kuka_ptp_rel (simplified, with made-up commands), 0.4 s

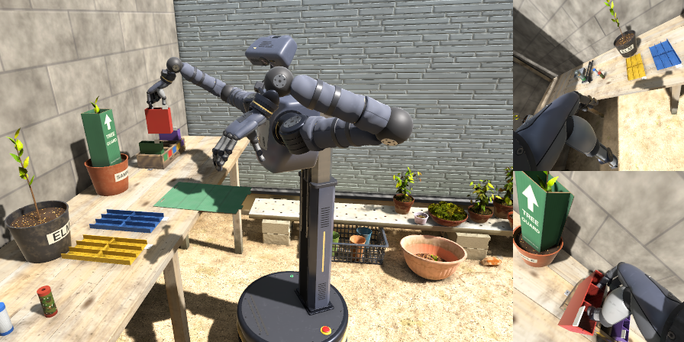R joints 74 85 -42 99 74 -90 33, 479 -525 311, 1 4 -100, 92 -39 -1, 22, tips 14 20 125, 15 69 126, 7 45 63, -10 43 56, -22 41 51. L joints 62 119 -27 127 113 -76 21, 318 411 351, 0 0 -100, -100 0 0, 96, tips 15 12 123, 21 -106 124, 4 -106 125, -13 -107 122, -28 -104 102. Torso joints 688. Base. Camera 529 1264 688, -26 -88 -39, -95 30 -4

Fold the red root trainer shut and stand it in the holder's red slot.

R: PTP_REL {A1 0.15, A2 -4.14, A3 1.01, A4 -18.71, A5 -5.04, A6 2.91, A7 -10.75}
R: GRIP(7.4)
L: PTP_REL {A1 0.17, A2 0.10, A3 -0.17, A4 0.00, A5 0.06, A6 0.02, A7 -0.12}
